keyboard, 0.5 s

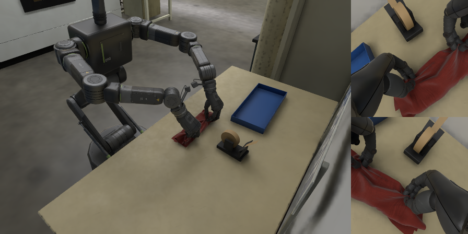R 73 761 788, -5 97 24, 84 17 -51, 0, tips 16 44 122, 24 56 125, 6 55 124, -10 43 56, -22 42 51. L 164 761 898, -24 97 0, -67 -17 72, 0, tips 16 -42 122, 23 -56 124, 6 -59 124, -10 -43 57, -22 -41 52. Base. Camera 1592, 0 64 76, 100 0 0

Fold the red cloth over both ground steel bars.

R> d4 s4 middle -1 -1 0 L> d11 s9 x1 ring 0 1 2
